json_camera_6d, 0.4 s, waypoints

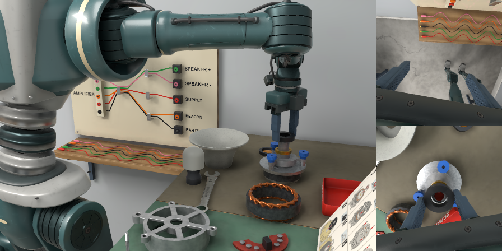R 258 23 1060, 2 95 31, 82 -20 54, 54. L -444 -214 1418, 2 95 31, 86 15 -49, 110. Base. Camera 481, -2 -95 -31
{"right": {"position": [0.258, 0.023, 1.060], "rotation": [-0.575, -0.245, 0.781, 0.818, -0.196, 0.541], "gripper": 0.054}, "left": {"position": [-0.444, -0.214, 1.418], "rotation": [0.512, -0.274, 0.814, 0.859, 0.146, -0.491], "gripper": 0.110}, "base": [0.000, 0.000, 0.000]}

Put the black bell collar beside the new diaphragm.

{"right": {"position": [0.280, -0.006, 1.104], "rotation": [-0.357, -0.281, 0.891, 0.934, -0.130, 0.334], "gripper": 0.050}, "left": {"position": [-0.444, -0.214, 1.418], "rotation": [0.512, -0.275, 0.814, 0.859, 0.146, -0.491], "gripper": 0.110}, "base": [0.000, 0.000, 0.000]}
